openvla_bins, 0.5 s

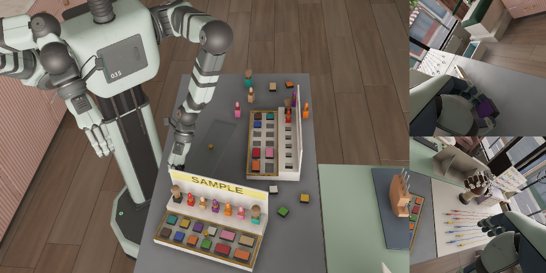R -241 1 959, 10 68 73, 52 58 -62, 81, tips 13 -10 103, 18 89 104, 3 90 105, -11 90 102. L -87 113 1376, 11 68 72, 41 -70 59, 24, tips 13 -21 104, 20 -57 106, 5 -58 105, -8 -34 50. Base. Camera 1120, -10 -68 -72

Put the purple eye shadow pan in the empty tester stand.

129 128 128 128 128 128 255 128 128 128 128 128 128 128 128 128 128 128 128 203 82 138 126 116 115 28 128 128 128 128 128 128 128 128 128 128 128 127 128 128 128
